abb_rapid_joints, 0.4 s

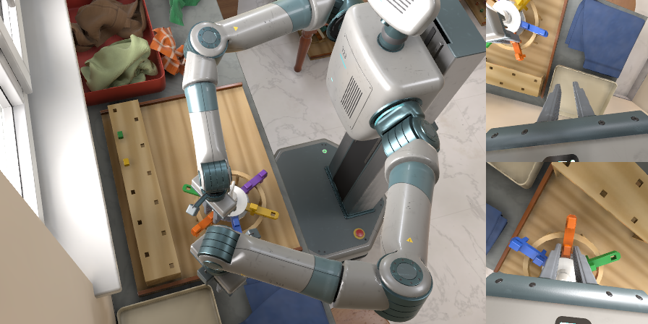R joints 95 -9 -106 78 -81 74 58, 554 178 117, 0 0 -100, 45 -89 0, 28. L joints 123 54 -121 94 108 -85 60, 611 406 289, 0 0 -100, -43 90 0, 28. Torso joints 654. Base. Camera 717 677 1465, -20 -42 -89, -95 29 7
T_ROB_R: MoveAbsJ [95.4,-8.5,-106.5,78.4,-81.3,74.2,58.4], vmax, fine, tool0;
T_ROB_R: g_MoveTo 27.7;
T_ROB_L: MoveAbsJ [122.8,53.8,-121.1,94.4,108.1,-84.9,60.3], vmax, fine, tool0;
T_ROB_L: g_MoveTo 27.7;
Set_torso [653.9];
Set_base [0.0,0.0,0.0];

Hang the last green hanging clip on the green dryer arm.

T_ROB_R: MoveAbsJ [96.8,-8.0,-105.5,78.9,-80.2,75.4,57.7], vmax, fine, tool0;
